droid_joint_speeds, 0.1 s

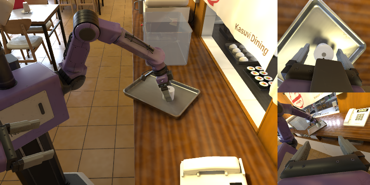R joints 113 67 94 123 135 48 -33, 405 -44 1212, 11 94 -32, 95 -19 -25, 94. L joints 157 2 -56 115 54 -40 -38, 374 586 999, 30 22 -93, 59 -81 0, 94. Torso joints 704. Camera 867 -150 1670, -55 57 -61, 73 69 -1

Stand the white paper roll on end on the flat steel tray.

[0.00, 0.00, 0.00, 0.00, 0.00, 0.00, 0.00, 0.00, 0.17, -0.30, -0.15, 0.01, -0.09, -0.41, 0.30, 0.00, 0.001]
